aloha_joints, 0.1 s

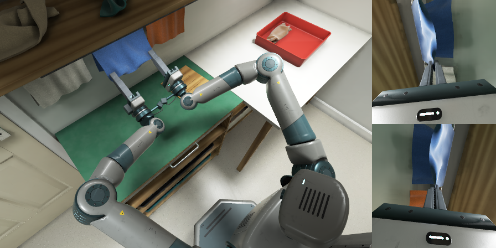R joints 114 25 -119 102 -11 -79 28, 833 -111 312, 92 0 39, -39 0 92, 3. L joints 113 21 -117 100 -10 -81 27, 835 75 303, 92 0 39, 39 0 -92, 9. Torso joints 457. Base. Camera 211 260 903, 38 -35 -85, -67 -74 0
[1.966, 0.364, -2.049, 1.738, -0.179, -1.415, 0.480, 0.07, 1.996, 0.435, -2.070, 1.776, -0.191, -1.383, 0.493, 0.02, 0.457, 0.000, 0.000, 0.000]

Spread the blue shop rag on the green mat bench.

[2.044, 0.402, -2.011, 1.878, -0.034, -1.447, 0.405, 0.03, 2.074, 0.476, -2.041, 1.916, -0.054, -1.415, 0.420, 0.02, 0.457, 0.000, 0.000, 0.000]
